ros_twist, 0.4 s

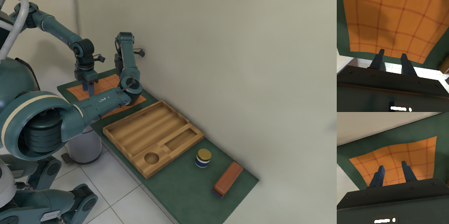R 562 -18 56, 0 0 -100, -20 -98 0, 46. L 373 19 58, 0 0 -100, -20 -98 0, 46. Base. Camera -133 -681 701, 66 37 -65, 59 -80 15

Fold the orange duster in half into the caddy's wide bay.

right_twist: {linear: {x: 0.003, y: 0.002, z: -0.023}, angular: {x: 0.00, y: 0.00, z: 0.00}}
right_gripper: {position: 0.046}
left_twist: {linear: {x: 0.004, y: 0.003, z: -0.022}, angular: {x: 0.00, y: 0.00, z: 0.00}}
left_gripper: {position: 0.046}
cmd_vel: {linear: {x: 0.000, y: 0.000}, angular: {z: 0.000}}
